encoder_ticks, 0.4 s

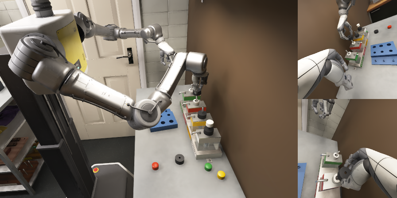R joints 50 12 -41 85 45 -73 0, 684 73 1072, -1 0 -100, 53 85 -1, 36, tips 14 23 134, 26 75 135, 6 74 135, -11 47 60. L joints 16 67 -20 123 71 -61 -3, 551 344 1099, 0 0 -100, -71 71 -1, 6, tips 17 -34 123, 18 -67 124, 7 -46 80, -11 -43 71. Torso joints 922. Base. Camera 431 -769 1615, -1 82 -57, 100 -3 -7
2620,2186,1581,3019,2561,1215,2048,36,14,23,134,26,75,135,6,74,135,-11,47,60,2227,2814,1821,3442,2860,1356,2017,6,17,-34,123,18,-67,124,7,-46,80,-11,-43,71,922,0,0,2048

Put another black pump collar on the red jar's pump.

2616,2182,1579,3000,2564,1230,2036,21,17,45,129,24,62,132,6,66,133,-11,47,61,2227,2814,1821,3442,2860,1356,2017,6,17,-34,123,18,-67,124,7,-47,80,-10,-44,71,922,0,0,2048
